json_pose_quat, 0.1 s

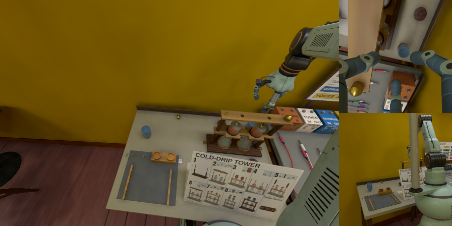R 503 -154 1069, -1 0 -100, 96 -27 0, 50, tips 0 -33 146, 29 16 146, -28 17 146. Base. Head 6 52. Camera 47 218 1516, 61 6 -79, 10 -99 0
{"arm": {"position": [0.503, -0.154, 1.069], "rotation": [0.000, -0.796, -0.606, 0.004], "gripper": 0.050, "thumb": [0.000, -0.033, 0.146], "index": [0.029, 0.016, 0.146], "middle": [-0.028, 0.017, 0.146]}, "base": [0.000, 0.000, 0.000], "head": [0.104, 0.908]}

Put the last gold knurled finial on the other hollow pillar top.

{"arm": {"position": [0.525, -0.111, 1.049], "rotation": [-0.001, -0.785, -0.619, -0.001], "thumb": [0.000, -0.034, 0.146], "index": [0.029, 0.017, 0.146], "middle": [-0.028, 0.018, 0.146]}}
